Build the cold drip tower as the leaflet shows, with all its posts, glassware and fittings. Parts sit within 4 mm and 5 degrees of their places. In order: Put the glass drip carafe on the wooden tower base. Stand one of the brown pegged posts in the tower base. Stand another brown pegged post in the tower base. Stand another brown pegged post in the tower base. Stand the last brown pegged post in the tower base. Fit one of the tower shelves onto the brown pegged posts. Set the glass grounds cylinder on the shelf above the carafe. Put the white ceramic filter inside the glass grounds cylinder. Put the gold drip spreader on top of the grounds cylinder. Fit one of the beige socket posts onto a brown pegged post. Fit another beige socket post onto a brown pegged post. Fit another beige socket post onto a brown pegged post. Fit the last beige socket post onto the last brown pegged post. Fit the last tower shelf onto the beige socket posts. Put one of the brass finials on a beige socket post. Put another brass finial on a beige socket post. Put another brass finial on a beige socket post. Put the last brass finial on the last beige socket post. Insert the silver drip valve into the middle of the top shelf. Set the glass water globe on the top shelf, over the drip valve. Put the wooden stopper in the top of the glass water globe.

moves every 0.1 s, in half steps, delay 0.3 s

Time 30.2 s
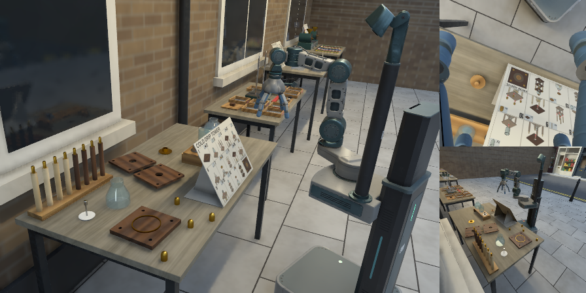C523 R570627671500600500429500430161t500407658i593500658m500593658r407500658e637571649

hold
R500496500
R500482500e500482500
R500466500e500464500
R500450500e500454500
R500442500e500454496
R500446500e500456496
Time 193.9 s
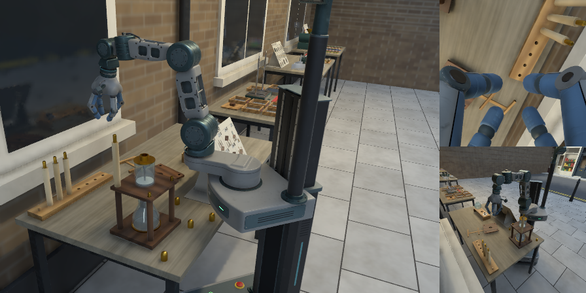C523 R389615590484598509435482574040t500470658i530500658m500530658r471500658e467552560

R405550458491512511500
R414562451493512511500
R422570445493510509500
R426574444495510510500
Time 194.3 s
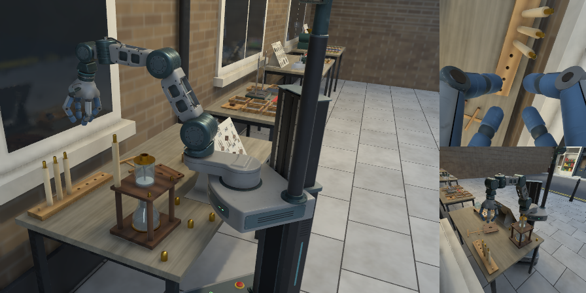C523 R367622583478598504444484581040t500470657i530500658m500530658r471500658e451560563

R428576446497508510500
R428572446497508510500
R436566450498508506500
R451550462498506504500
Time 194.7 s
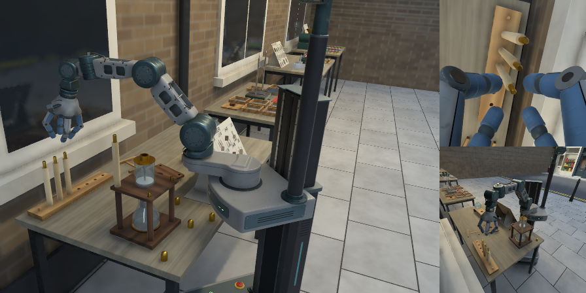C523 R352637573473596502451484586040t500470658i530500658m500530658r471500658e440568559

R468532473
R485514489
R494504496
hold
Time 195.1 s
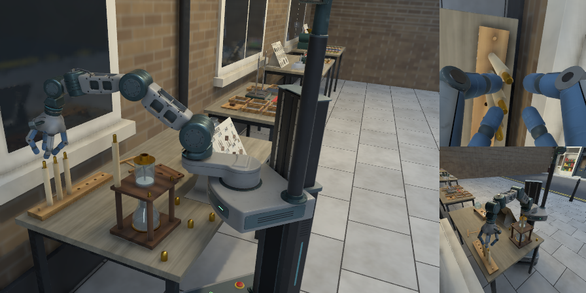C523 R342647565471596502455485588040t500470658i530500658m500530658r471500658e432577555

hold
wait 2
R500514500
R500530500
R502552498
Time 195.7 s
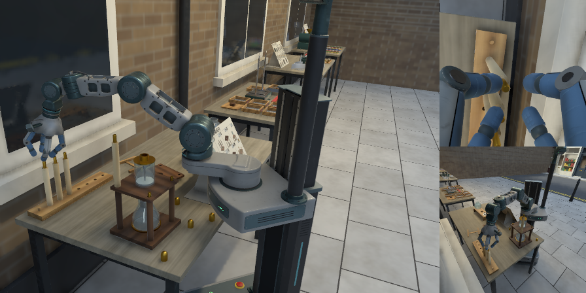C523 R341648564471596502455484588040t500470658i530500658m500530658r471500658e431578555

R502568498
R500576498
R500574500
R500558500
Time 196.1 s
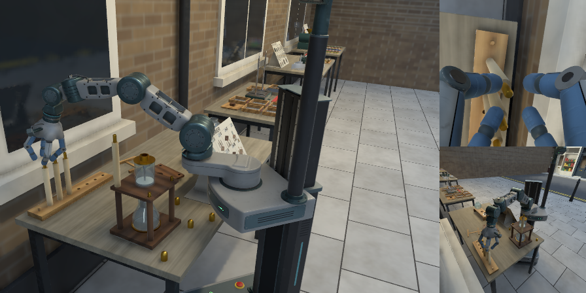C523 R341656564471596502455484588040t500470658i530500658m500530658r471500658e430580555

R500538500
R500518500
hold
hold
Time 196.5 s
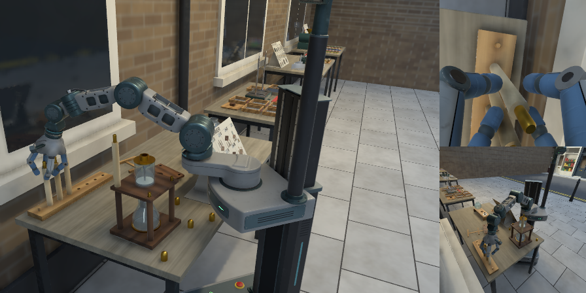C523 R341669564471596502455484588040t500470658i530500658m500530658r471500658e428584555

R500500500t500506500i494500500m500493500r507500500
Rt500512500i488500500m500487500r513500500
Rt500512500i487500500m500487500r513500500
Rt500506499i493500499m500494499r503500499
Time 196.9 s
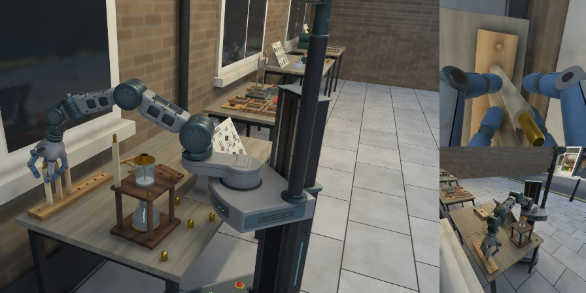C523 R341671564471596502455484588038t500472658i529500658m500528658r472500658e427584555

Rt500503498i494500497m500494497r507500497
Rt500507496i489500493m500488493r513500493
Rt500509495i485500492m500485492r517500492
Ri486500493r515500492
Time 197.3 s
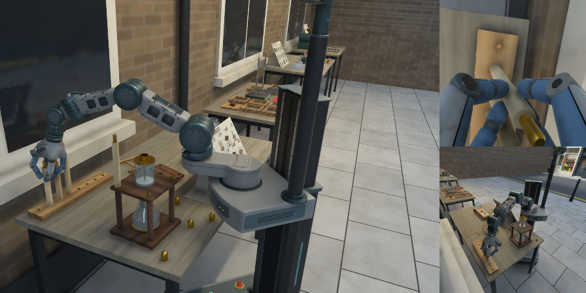C523 R341671564471596502455484588020t500481658i520500658m500519658r480500658e427584555

R500498500
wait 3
R500484500
R502464500
R510436499500496500500
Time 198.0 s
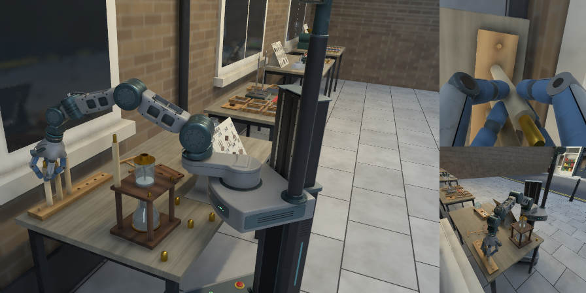C523 R341671564471596502455484588018t500482656i519500657m500518657r482500657e427584555

R520418498500490500500
R538410497500486500500e547436512
R557412495500484500500
R573420494500482500500
